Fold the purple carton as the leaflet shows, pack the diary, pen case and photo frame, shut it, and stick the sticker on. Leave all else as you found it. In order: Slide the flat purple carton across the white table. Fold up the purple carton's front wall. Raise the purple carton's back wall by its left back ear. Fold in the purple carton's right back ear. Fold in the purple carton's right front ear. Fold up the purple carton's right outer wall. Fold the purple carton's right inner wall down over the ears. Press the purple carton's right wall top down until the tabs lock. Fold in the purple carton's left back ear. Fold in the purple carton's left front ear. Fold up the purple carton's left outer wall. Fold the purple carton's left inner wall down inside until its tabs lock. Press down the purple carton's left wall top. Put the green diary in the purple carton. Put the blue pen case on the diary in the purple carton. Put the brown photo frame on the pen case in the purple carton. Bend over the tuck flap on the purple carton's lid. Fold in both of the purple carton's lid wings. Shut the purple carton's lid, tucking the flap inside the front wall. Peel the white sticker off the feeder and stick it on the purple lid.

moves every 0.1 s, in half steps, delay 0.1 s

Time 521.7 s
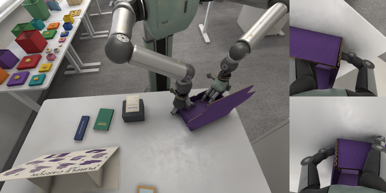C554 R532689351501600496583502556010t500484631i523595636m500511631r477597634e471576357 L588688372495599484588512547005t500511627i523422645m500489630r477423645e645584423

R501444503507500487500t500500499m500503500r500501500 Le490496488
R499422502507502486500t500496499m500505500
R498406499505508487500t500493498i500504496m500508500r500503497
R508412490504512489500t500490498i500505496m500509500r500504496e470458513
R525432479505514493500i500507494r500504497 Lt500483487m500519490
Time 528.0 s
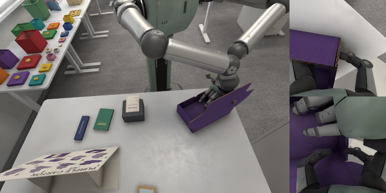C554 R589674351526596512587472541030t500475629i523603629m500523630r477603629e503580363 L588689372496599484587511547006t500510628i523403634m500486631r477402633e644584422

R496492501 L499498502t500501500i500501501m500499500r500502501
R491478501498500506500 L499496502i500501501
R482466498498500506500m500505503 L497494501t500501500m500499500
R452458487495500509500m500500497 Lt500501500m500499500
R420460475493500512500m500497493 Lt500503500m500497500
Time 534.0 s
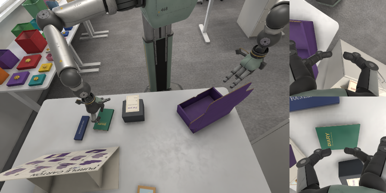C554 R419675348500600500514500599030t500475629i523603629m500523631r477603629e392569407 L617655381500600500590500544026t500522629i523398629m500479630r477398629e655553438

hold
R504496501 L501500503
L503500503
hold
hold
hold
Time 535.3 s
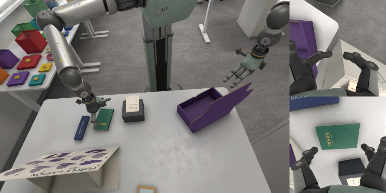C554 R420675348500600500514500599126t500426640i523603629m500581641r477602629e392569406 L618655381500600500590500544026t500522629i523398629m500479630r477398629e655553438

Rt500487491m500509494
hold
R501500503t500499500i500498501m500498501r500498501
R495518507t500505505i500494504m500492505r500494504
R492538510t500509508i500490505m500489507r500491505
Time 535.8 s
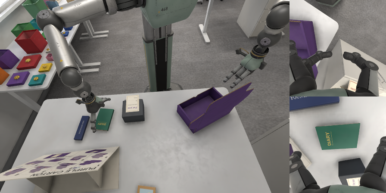C554 R420675348500600500514500599126t500399626i523602629m500602629r477600630e392569406 L618655381500600500590500544026t500522629i523398629m500479630r477398629e655553438

R493542508t500511509i500489506m500489507r500489506
R496534505t500506505i500490507m500491506r500495503
R501528504t500506505i500496503m500498501r500495504
R501524504t500504503i500496503m500497501r500497503
R501522504t500503502i500497502m500497502r500499501e505510491 Le499500496
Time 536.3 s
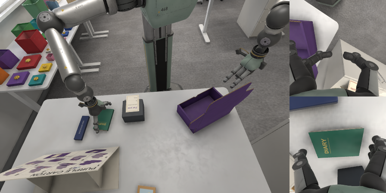C554 R418685349500600500514500599126t500409635i523589638m500588638r477590636e394570403 L618655381500600500590500544026t500522629i523398629m500479630r477398629e655553438

R503520503t500502501i500498501m500498501r500498501
R501514504r500498501
hold
hold
hold
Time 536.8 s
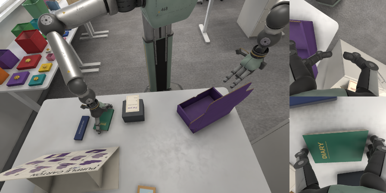C554 R418689349499600500514500599126t500412637i523586639m500586639r477586639e395571402 L618655381500600500590500544026t500522629i523398629m500479630r477398629e655553438

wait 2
R501496503t500503502i500496502m500498502r500497502
R502494501t500506504i500493504m500494504r500494504
Rt500510506i500490506m500491506r500491506
R501496503t500511507i500490506m500489506r500489506
Rt500511505i500490504m500489504r500488504
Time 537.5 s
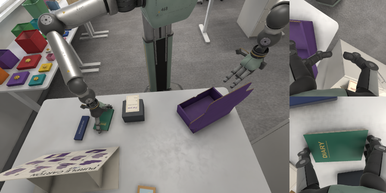C554 R418689349499600500514500599126t500419642i523578644m500578644r477578644e395571402 L618655381500600500590500544026t500522629i523398629m500479630r477398629e655553438

Rt500497498i500489502m500489502r500489502
R501498503t500506503i500498501m500498501r500499501
R500484500t500517507i500497502m500497502r500498502
R500466500t500528510i500495503m500495503r500495503
R499440502t500524507i500491503m500491503r500491503
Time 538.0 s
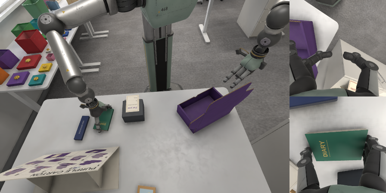C554 R418685349500600500514500599126t500424644i523575645m500575645r477575645e394571404 L618655381500600500590500544026t500522629i523398629m500479630r477398629e655553438

R501420503t500522506i500485505m500485505r500485505
R499404502t500517503i500487503m500487503r500487503
R506400502t500512502i500490502m500490502r500490502
R519428500500504500500t500486495i500506497m500505497r500506497
R519472500t500486496i500507498m500507498r500507498
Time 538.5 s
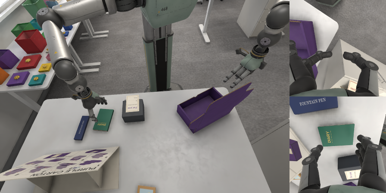C554 R420663349500600499516501599095t500447651i523560650m500559650r477560650e390569411 L618655381500600500590500544026t500522629i523398629m500479630r477398629e655553438

Rt500484494i500509497m500509497r500509497
Ri500503498m500503498r500503498
Rt500496498
hold
hold
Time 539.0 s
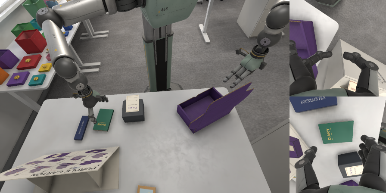C554 R420663349500600500516500599117t500432645i523567647m500566646r477567646e391569410 L617655381500600500590500544026t500522629i523398629m500479630r477398629e655553438

hold
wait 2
R501500503i500499500r500499500
R499510502t500497500i500503500m500503500r500503500
R497524501t500494500i500507500m500506500r500507500
R496530501t500491498i500510499m500510499r500510499
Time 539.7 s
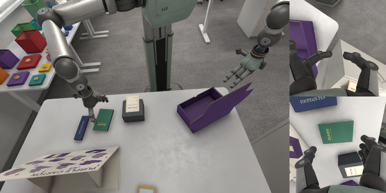C554 R420665349500600500516500599121t500430645i523569646m500568646r477569646e391569410 L618655381500600500590500544026t500522629i523398629m500479630r477398629e655553438

R496532501500498500500t500490497i500510497m500511497r500510497
R495532502t500489495i500510495m500511495r500510495
R495530502t500489494i500509494m500509494r500509494
R495530502
R497530501498498499500
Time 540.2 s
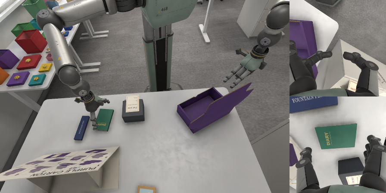C554 R418674348500600500515500599126t500416640i523583641m500583641r477583641e392570407 L618655381500600500590500544026t500522629i523398629m500479630r477398629e655553438

R497532501
R496530501t500499499
R497530503500500500500
R501530503
R503528503
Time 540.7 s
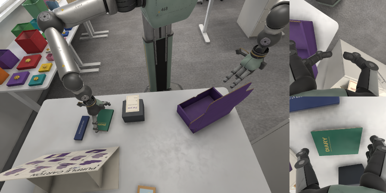C554 R417682348500600500514500599126t500413638i523586639m500586639r477586639e393570405 L618655381500600500590500544026t500522629i523398629m500479630r477398629e655553438

R501526503
R501524503
R501520503
R501510503
hold
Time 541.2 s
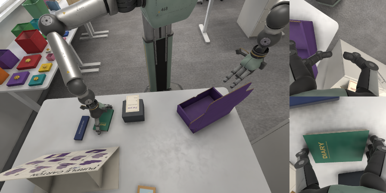C554 R417690348500600500514500599126t500413638i523586639m500586639r477586639e395572401 L618655381500600500590500544026t500522629i523398629m500479630r477398629e655553438

hold
Rt500504503i500497502m500497502r500496502
R501500503t500508505i500493505m500494504r500493505
Rt500511506i500490506m500491506r500490506
Rt500513506i500487507m500488507r500488507
R500504500t500506503i500485506m500487506r500486506
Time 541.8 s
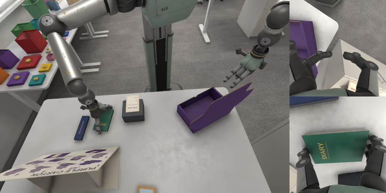C554 R418690348500600501514499599126t500417641i523583642m500583642r477582642e395572401 L618655381500600500590500544026t500522629i523398629m500479630r477398629e655553438

Rt500498499i500486504m500486504r500486504
Rt500497499i500496502m500495502r500495502
Rt500507503m500498501r500498501
Rt500516507i500493504m500493504r500492504
Rt500523508i500488505m500487505r500487505
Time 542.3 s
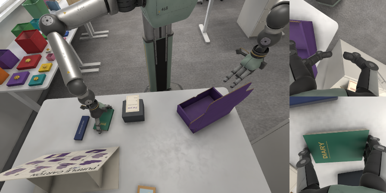C554 R418689348500600501514499599126t500418641i523579644m500579644r477579644e395572401 L618655381500600500590500544026t500522629i523398629m500479630r477398629e655553438

Ri500487505
Rt500521507i500485505m500485505r500485505
hold
hold
R499504502
R497496501
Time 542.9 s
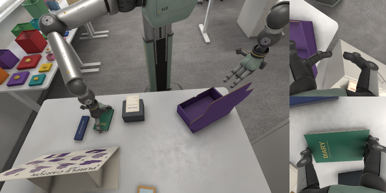C554 R418689348500600501514499599126t500421643i523577645m500577645r477577645e395572401 L618655381500600500590500544026t500522629i523398629m500479630r477398629e655553438

R497486501
R499470502
R499434502
R499402502i500489504m500488505r500487505
R501388503
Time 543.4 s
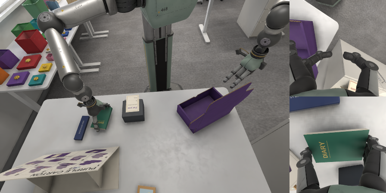C554 R417676348500600500514500599126t500421643i523576645m500576645r477576645e392570408 L617655381500600500590500544026t500522629i523398629m500479630r477398629e655553438

R508394503
R540428500500508500500
R579466494502514501500
R601486492502518501500
R607490492500520500500e535490432 Le497500497
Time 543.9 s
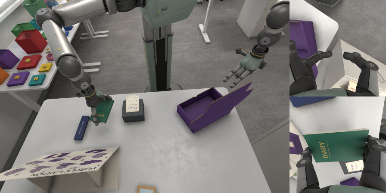C554 R428661347500600500521500598126t500421643i523576645m500576645r477576645e392568407 L617655381500600500590500544026t500522629i523398629m500479630r477398629e655553438

R608492494500520500500
R608490494500520500500
R610494497501520498500
R608494496501518498500
R608494494501518498500e566488428 Le499504497
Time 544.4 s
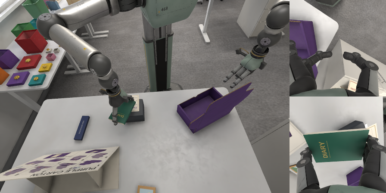C554 R457660344500600500539500592126t500421643i523576645m500576645r477576645e403566389 L618655381500600500590500544026t500522629i523398629m500479630r477398629e655553438

R608492494501520498500e576480430
R606492494500520500500e582474432
R606492494500520500500e589482436
R608492494501520498500e591478443
R606494494501520498500e595480449
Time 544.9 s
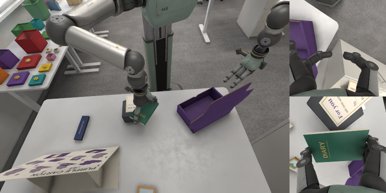C554 R487658341500600500556500583126t500421643i523576645m500576645r477576645e423562371 L618655381500600500590500544026t500522629i523398629m500479630r477398629e655553438

R606492494500520500500e599484455
R606492494500520500500e601480462
R606494494500520500500t500523507m500489504r500488504e603484469
R605492493498518499500e598498476
R605494497501518498500e598506482
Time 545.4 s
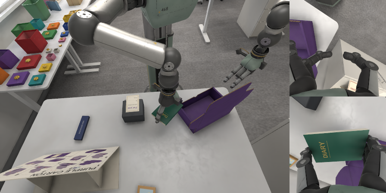C554 R516657338499600500570500571126t500421643i523576645m500576645r477576645e450556360 L618655381500600500590500544026t500522629i523398629m500479630r477398629e655553438

R604496501501520498500e604506488
R603504516500520500500e600510493
R600508530498520499500e604504501
R599512538498520499500e597502507
R597512539498520499500e598510512
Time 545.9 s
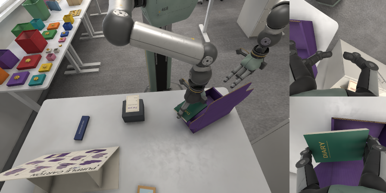C554 R547659342499600500584501555126t500421643i523576645m500576645r477576645e482557358 L618655381500600500590500544026t500522629i523398629m500479630r477398629e655553438

R598512540501518498500
R591510537501518498500
R553508523
R518500509
hold
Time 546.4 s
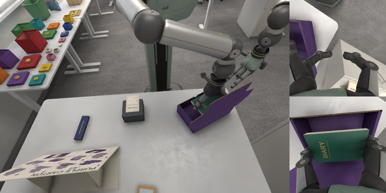C554 R566662349499600500590501545126t500421643i523576645m500576645r477576645e499562361 L618655381500600500590500544026t500522629i523398629m500479630r477398629e655553438

hold
hold
hold
R496498501
hold
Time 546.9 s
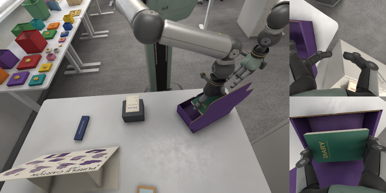C554 R565662348500600500589500545126t500421643i523576645m500576645r477576645e499562361 L618655381500600500590500544026t500522629i523398629m500479630r477398629e655553438

R495498502
hold
hold
R498526499
R499554496500502500500
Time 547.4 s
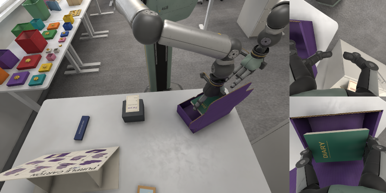C554 R565664348500600500589500545126t500421643i523576645m500576645r477576645e499563361 L618655381500600500590500544026t500522629i523398629m500479630r477398629e655553438

R499566496
R500564494
R499564496
R499560496
R501544498
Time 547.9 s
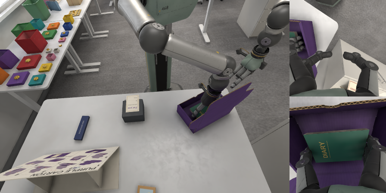C554 R565680347499600500590501544126t500421643i523576645m500576645r477576645e502573363 L618655381500600500590500544026t500522629i523398629m500479630r477398629e655553438

R499528502i500488504m500490503r500488504
R497518501
R497516503
R497508501
hold
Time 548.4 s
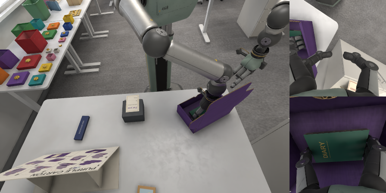C554 R565688346499600500590501544126t500421643i523576645m500576645r477576645e504578364 L618655381500600500590500544026t500522629i523398629m500479630r477398629e655553438

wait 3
R497502501t500511504i500494502m500495502r500494502
R497498501t500499500i500500501m500500501r500500501
R497474501i500501500m500501500r500501500
R497442503e492458493
R493414508t500500501i500501499m500501499r500501499
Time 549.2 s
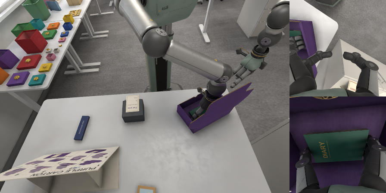C554 R565684346500600500590500544126t500420642i523577645m500578645r477578645e503574363 L618655381500600500590500544026t500522629i523398629m500479630r477398629e655553438

R487404512t500496497i500506496m500505496r500505496
R478408509500496500500t500493495i500510493m500509493r500509494
R461424501500494500500t500491494i500512492m500512492r500511493
R435450485502488501500t500491494i500510493m500511493r500510494
R413472469502484501500t500494496i500506496m500506496r500505496
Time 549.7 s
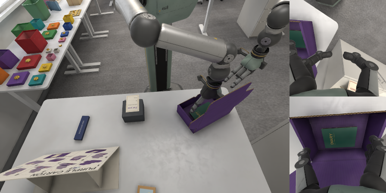C554 R561663348500600499589500546126t500415639i523586639m500585639r477585640e495563360 L618655381500600500590500544026t500522629i523398629m500479630r477398629e655553438

R401482462500482500500i500501499m500502499r500501499e419476488
R398484463500482500500i500499501m500499501e420476492
R399484468500482500500e416480497
R399488474500482500500e416486502
R399494485499482502500e421490506
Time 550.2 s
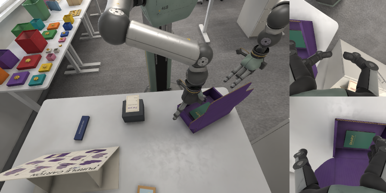C554 R536658339500600500580500560126t500409635i523590636m500590636r477589637e471556357 L618655381500600500590500544026t500522629i523398629m500479630r477398629e655553438

R396496493499482502500e416492510
R394500498500482500500e414496516
R394502498500482500500e416494521
R392502499499482502500
R396500499499482502500
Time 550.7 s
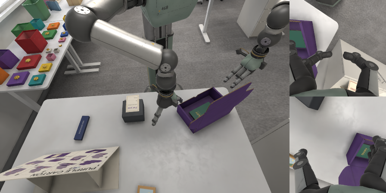C554 R508658337500600500568500573126t500409635i523590637m500590637r477589637e447553361 L618655381500600500590500544026t500522629i523398629m500479630r477398629e655553438

R396500499500482500500
R394502498500482500500
R396502499499482502500
R394500498499480502500e433500544
R396500499499482502500
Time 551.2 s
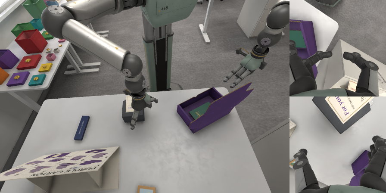C554 R479658336500600500554500584126t500409635i523590637m500590637r477589637e424554372 L618655381500600500590500544026t500522629i523398629m500479630r477398629e655553438

R396500499499482502500
R396502499499482502500e442524549
R394500498500482500500e448528549
R394500500499482502500
R396500499499482502500
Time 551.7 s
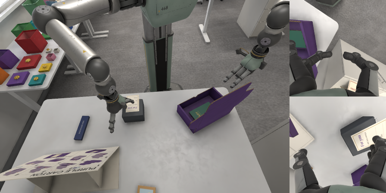C554 R451659336500600500539500592126t500409635i523590637m500590637r477589637e406559386 L618655381500600500590500544026t500522629i523398629m500479630r477398629e655553438

R396500499499482502500
R396500499499482502500
R396500499499480502500
R398500500499480502500
R396500499499482502500
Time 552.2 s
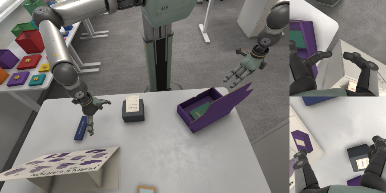C554 R422660336500600500522500598126t500409635i523590637m500590637r477589637e396564399 L618655381500600500590500544026t500522629i523398629m500479630r477398629e655553438

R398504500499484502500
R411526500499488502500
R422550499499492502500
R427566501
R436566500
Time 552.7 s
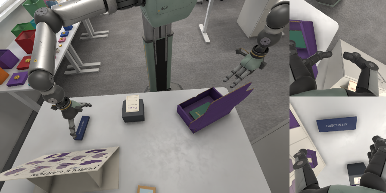C554 R394668336500600500509500600126t500409635i523590637m500590637r477589637e395567402 L618655381500600500590500544026t500522629i523398629m500479630r477398629e655553438

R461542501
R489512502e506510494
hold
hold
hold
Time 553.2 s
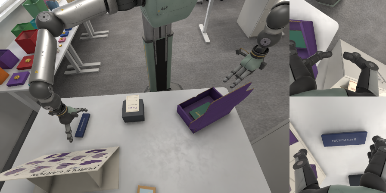C554 R387676336500600500509500600126t500409635i523590637m500590637r477589637e396568400 L618655381500600500590500544026t500522629i523398629m500479630r477398629e655553438

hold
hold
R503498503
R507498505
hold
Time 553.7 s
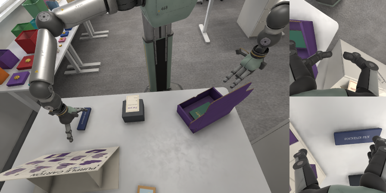C554 R387676336499600500509500600126t500409635i523590637m500590637r477589637e396568400 L618655381500600500590500544026t500522629i523398629m500479630r477398629e655553438

hold
hold
R498508542500498500500t500499499i500501499m500501499r500502499
R495520579500496500500t500498498i500502498m500502498r500503498
R493528585498496499500
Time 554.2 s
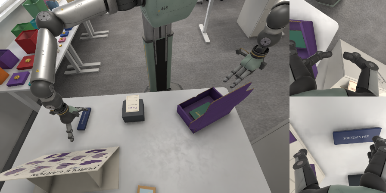C554 R387677341499600500508500600126t500409635i523590636m500590636r477590637e392569408 L618655381500600500590500544026t500522629i523398629m500479630r477398629e655553438

R498532565t500498498
R500536536
R502536511
R504532501
R502526501
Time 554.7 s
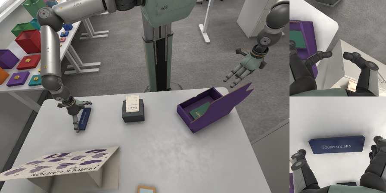C554 R387687352500600500506500600126t500407633i523592635m500592635r477592635e390570411 L618655381500600500590500544026t500522629i523398629m500479630r477398629e655553438

R501514504500500500500
hold
hold
R501496503
hold
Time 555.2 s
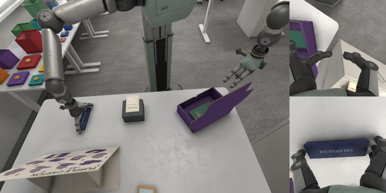C554 R387690352500600500506500600126t500407633i523592635m500592635r477592635e391570410 L618655381500600500590500544026t500522629i523398629m500479630r477398629e655553438

hold
Rt500503502i500497503m500497503r500498501
R501496503t500506505i500493505m500493505r500495504
Rt500509507i500490507m500490507r500491506
Rt500511507i500489507m500489507r500489507
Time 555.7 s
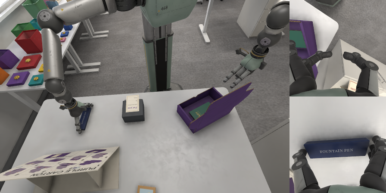C554 R387690352500600500506500600126t500409635i523588638m500588638r477589637e391570410 L618655381500600500590500544026t500522629i523398629m500479630r477398629e655553438

Rt500508505i500488507m500488507r500488507
Rt500498498i500492504m500496502r500488506
R500498500t500504502i500498501m500498501r500499500
R500494500t500514507i500496502m500495502r500497501
R500488500t500524511i500493503m500492504r500494502
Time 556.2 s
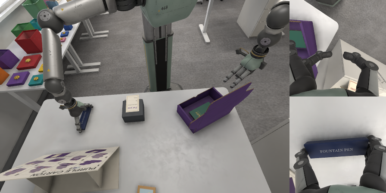C554 R387689352500600501506499600126t500413637i523582642m500582642r477581642e391570410 L618655381500600500590500544026t500522629i523398629m500479630r477398629e655553438

R501478503t500524510i500490504m500490504r500492504
R501466503i500488505m500488505r500490504
R499434502m500487505
R498406499
R498394499
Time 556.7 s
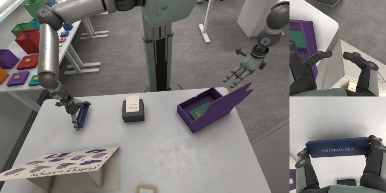C554 R387676352500600499506501600126t500416640i523582642m500582642r477581642e388569417 L618655381500600500590500544026t500522629i523398629m500479630r477398629e655553438

R506398500
R541432498500506500500
R579468492500512500500
R601488492502516501500
R606494494502518501500
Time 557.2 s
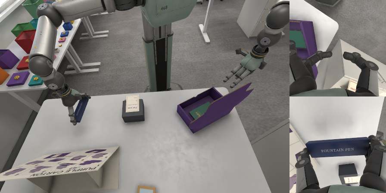C554 R401661350500600499514501599126t500416640i523582642m500582642r477581642e388568418 L618655381500600500590500544026t500522629i523398629m500479630r477398629e655553438

R606494494501518498500
R606494494501518498500
R606494495501516498500
R604494495501516498500
R605494493501518498500
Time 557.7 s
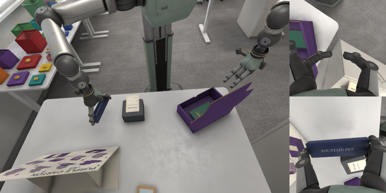C554 R429660347500600500530500595126t500416640i523582642m500582642r477581642e393567405 L618655381500600500590500544026t500522629i523398629m500479630r477398629e655553438

R605494493500518500500e536492434
R604494495500516500500e541488432
R606492494501518498500e547488430
R605494493501518498500e557492429
R606494494501516498500
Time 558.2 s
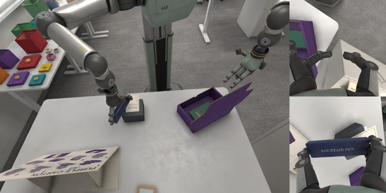C554 R454659344500600500544500590126t500416640i523582642m500582642r477581642e402565391 L618655381500600500590500544026t500522629i523398629m500479630r477398629e655553437

R606494495500516500500
R606494495500518500500e576482432
R602494494501518498500e580476437
R603492492499518497500e584476443
R604494495500516500500e594480445
